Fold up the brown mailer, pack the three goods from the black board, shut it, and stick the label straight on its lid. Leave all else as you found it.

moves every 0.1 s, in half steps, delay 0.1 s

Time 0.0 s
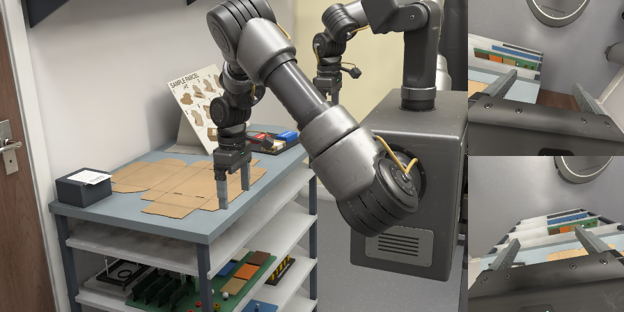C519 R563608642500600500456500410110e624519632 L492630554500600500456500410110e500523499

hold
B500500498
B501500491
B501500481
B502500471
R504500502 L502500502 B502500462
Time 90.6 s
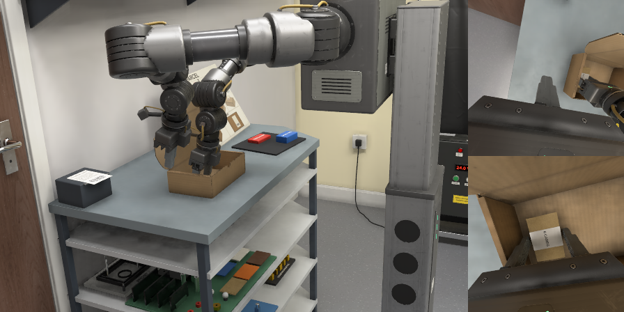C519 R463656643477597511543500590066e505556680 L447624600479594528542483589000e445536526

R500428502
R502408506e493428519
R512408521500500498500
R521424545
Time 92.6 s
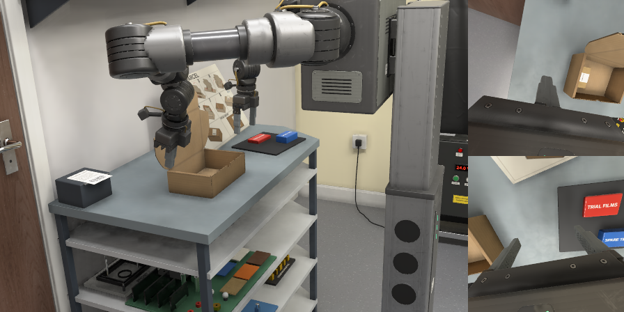C519 R501635723494600503548500588110e552534745 L447624600479594528542483589000e445536526

R543512617497514492500
R540512611500514496500
R533520594502510500500e529508514
R525528570500506500500e516510505
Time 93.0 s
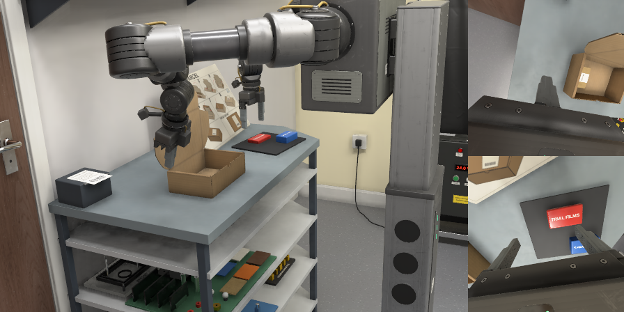C519 R510637746501600500556500583110e561536749 L447624600479594528543483589000e445536526

R513528539
R505522516502502500500
R500512500
R500504498
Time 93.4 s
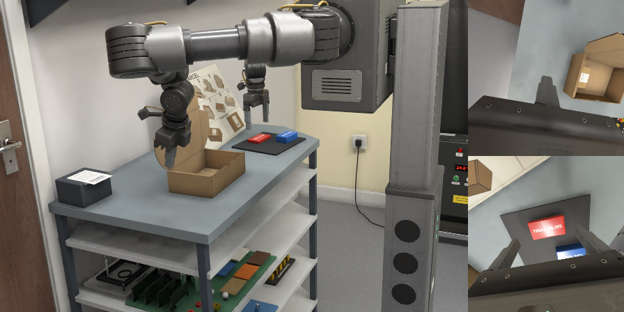C519 R513642756501600500558500581110e563538750 L447624600479594528542483589000e445536526

hold
hold
hold
R502514500
R504530498
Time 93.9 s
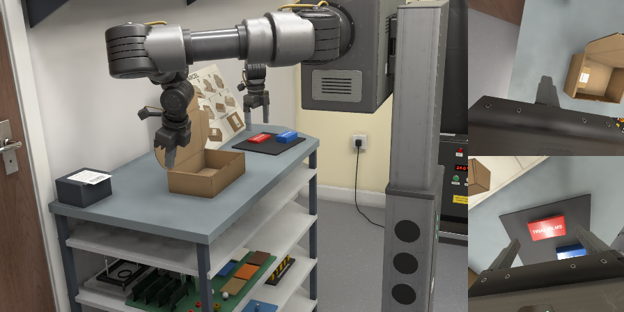C519 R513643756501600500558499581110e563538749 L447624600479594528543483589000e445536526

R506548498500502500500
R504552498
R502544500
R500528500500500500468
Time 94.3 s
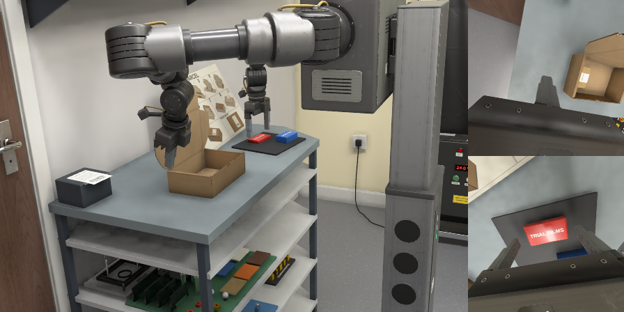C519 R514651756501600500559499581110e562543749 L447624600479594528543483589000e445536526

R500514500
R500506498
hold
hold
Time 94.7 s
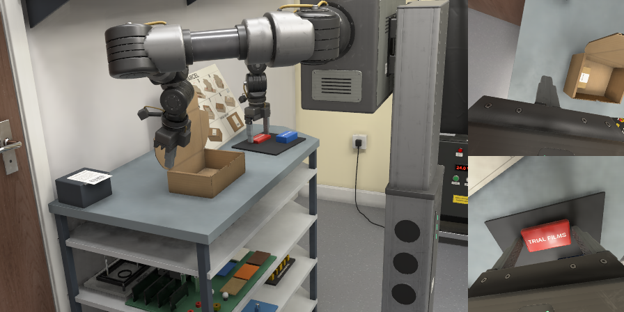C519 R514655756501600500559499581092e561546748 L447624600479594528543483589000e445536526

hold
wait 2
R500482500
R500464498500502502500
R493440484500514502500
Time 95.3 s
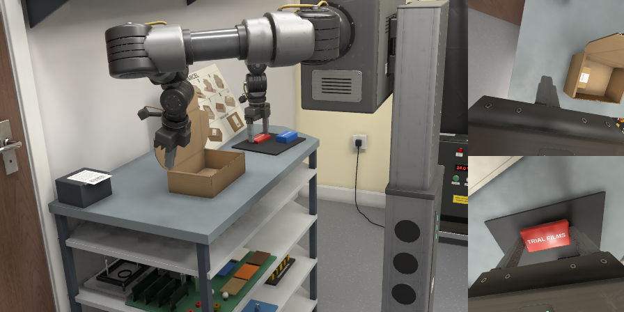C519 R514654755501600500559499581089e561546748 L447624600479594528542483589000e445536526

R487432465500530500500
R478442439500552500500
R472458420500568500500
R467472410500578498500e469494486
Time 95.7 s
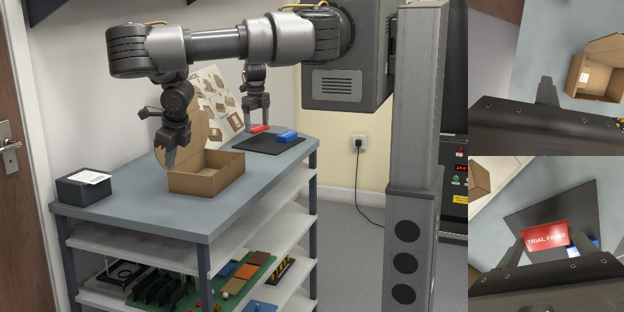C519 R511642749500600501573500568089e563540749 L447624600479594528543483589000e445536526

R467474408498580498500e459494483
R467474408498582500500
R467474406500582500500
R467476406500582500500
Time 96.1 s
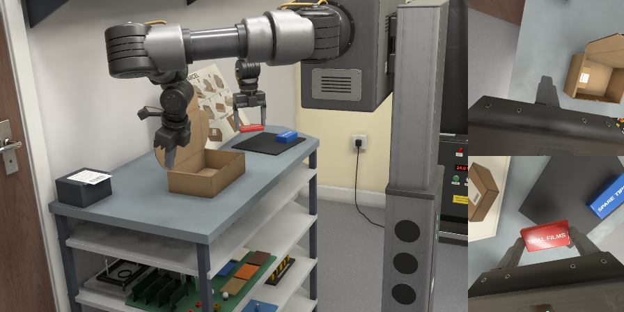C519 R505637732500600500598500521089e556539747 L447624600479594528542483589000e445536526

R465476404500578500500
R461480401498566500500e431484461
R456484397500550500500e420480450
R450492393500528500500e415490440
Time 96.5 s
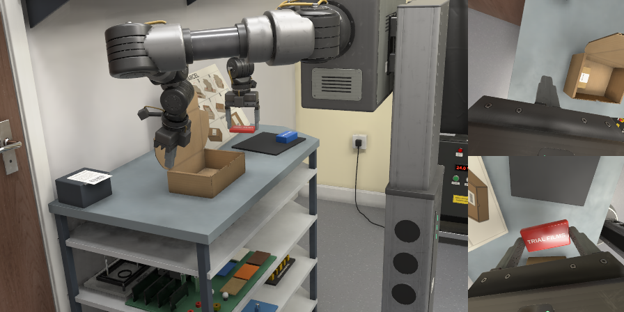C519 R498632713500600500595500469089e545539741 L447624600479594528542483589000e445536526

R446498386e413506430
R443502384e410492418
R442502386498500500500e416492414
R442504386e419498408
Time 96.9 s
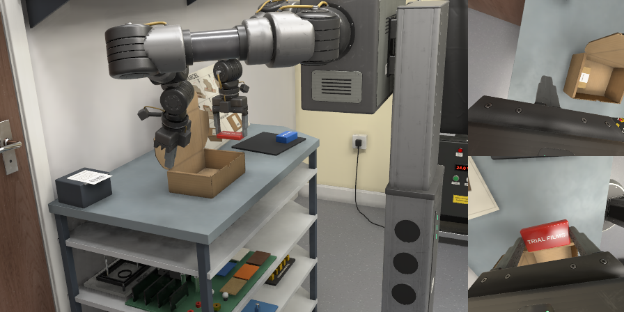C519 R487632691500600500591500458089e528538727 L447624600479594528543483589000e445536526

R444506386
R444506390
R449508399
R462506423
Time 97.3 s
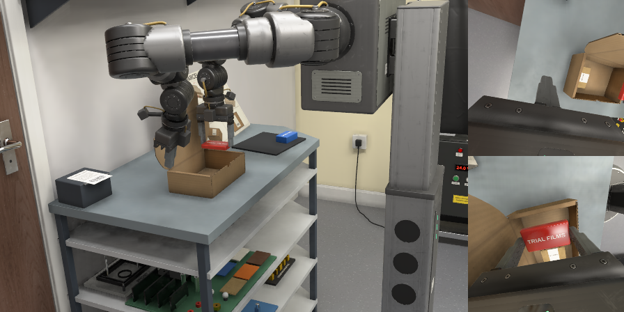C519 R476633669501600500591499457089e514539709 L447624600479594528543483589000e445536526

R476502450
R488500477
hold
hold
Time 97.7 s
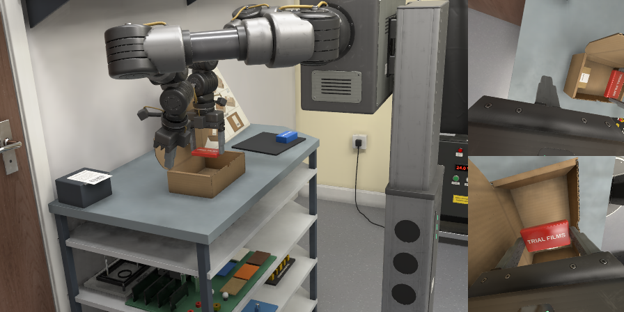C519 R470634657500600500591500458089e508540697 L447624600479594528542482589000e445536526

hold
hold
R502524502500502500500
R504550502
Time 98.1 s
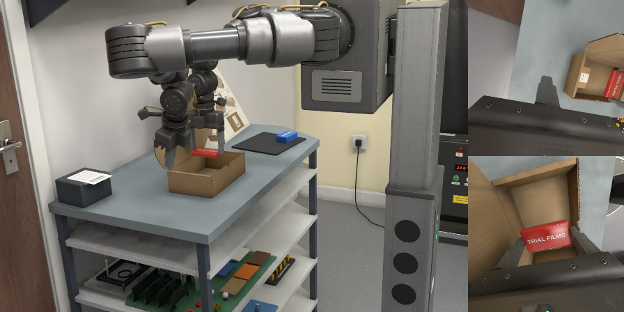C519 R470634657500600500591500458089e508541697 L447624600479594528543483589000e445536526

R504576502
R500584502
R502578502e501548484
R502560500
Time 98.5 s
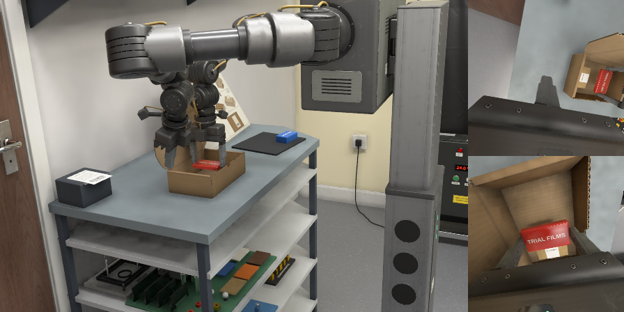C519 R470646658500600500590499457089e509550696 L447624600479594528542483589000e445536526

R500536500
R502524500500500500512
R500510500
hold
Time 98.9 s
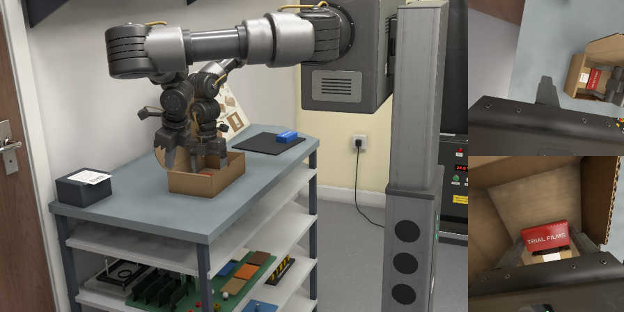C519 R470656658500600500590500457089e509555693 L447624600479594528542483589000e445536526

hold
R500500500
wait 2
R500482500
R500462500
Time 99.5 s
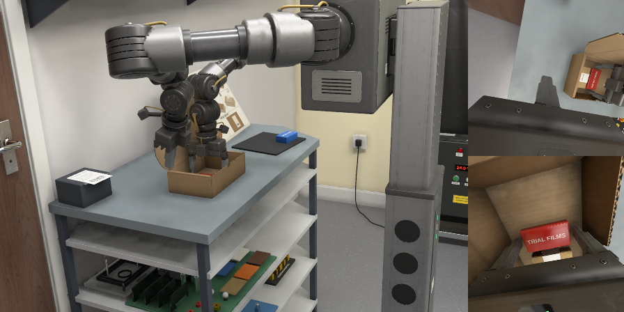C519 R470656658500600500590500457101e509556693 L447624600479594528543483589000e445536526

R500428502
R502408504
R509404519
R521424539e513442547
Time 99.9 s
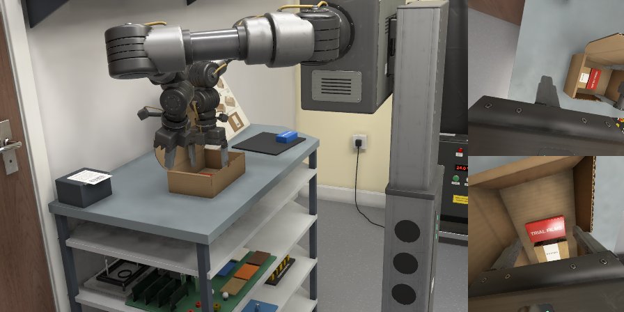C519 R470644658500600500590500457101e509548697 L447624600479594528543483589000e445536526

R535452570e533456572
R547478591e544474585
R556494606
R558500610
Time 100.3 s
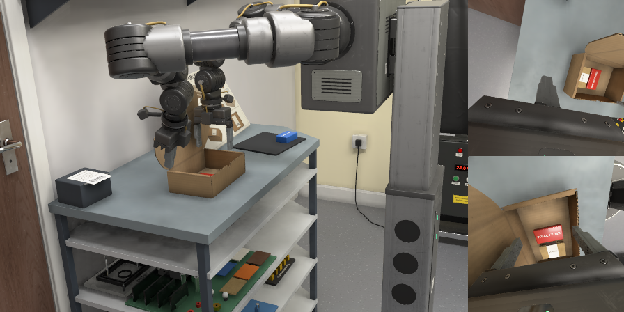C519 R476633669500600500590500457101e515539710 L447624600479594529542482589000e445536526

R558500610
R558500608
R560500608502498500500e576490577
R560500606502492500500e577484569
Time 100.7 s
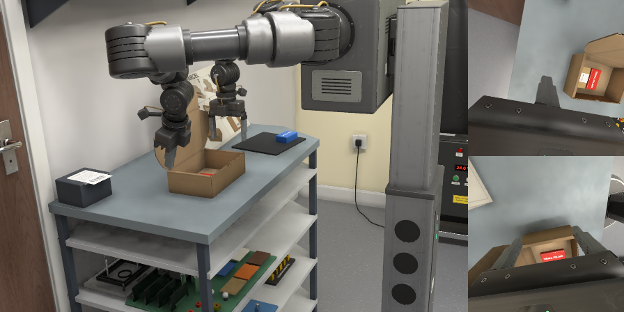C519 R488633691500600500590500457101e529538728 L447624600479594528543483589000e445536526

R566502604500476500500
R569504597500458500500
R577508593500440500500
R581508588500428500500
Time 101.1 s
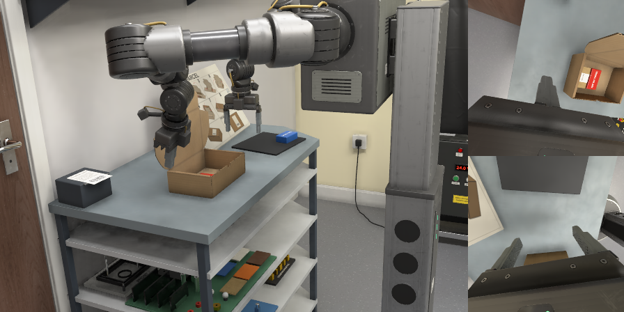C519 R501634711500600500596500471101e545536741 L447624600479594528542483589000e445536526

R583506588500424498500e594486545
R582508586500424500500e591486536
R582508586500422500500e593490531
R582508586500422500500e602508529 Le498498500
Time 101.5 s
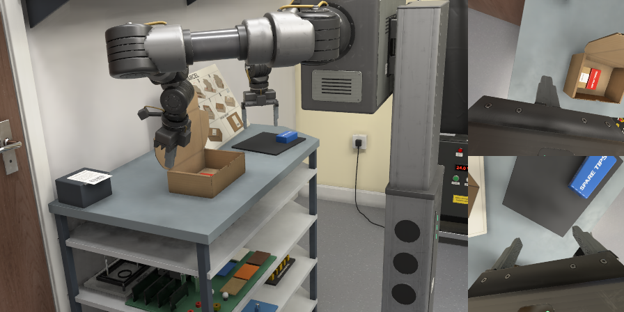C519 R517635729500600500598500520101e564533750 L447624600479594528543483589000e445536526

R580508586502424500500e598510523
R580514584502428500500e593516517
R565518567500440500500e573520511
R546526549500456500500
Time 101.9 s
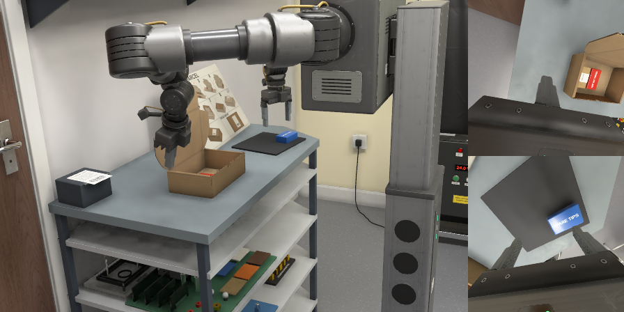C519 R533637746500600500575500566101e583535755 L447624600479594528543483589000e445536526

R524526526500476500500
R509522511502490500500
hold
R500504498
